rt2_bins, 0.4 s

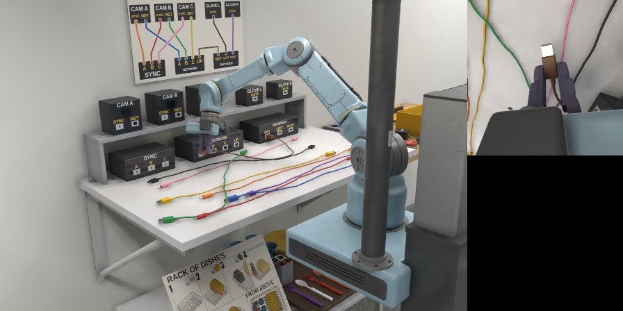R 626 125 942, -21 37 -90, 88 48 -1, 15. Base. Camera -605 1013 1401, 74 -60 -30, -64 -77 -4

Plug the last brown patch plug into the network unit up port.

0 145 72 129 127 127 71 255 128 128 128
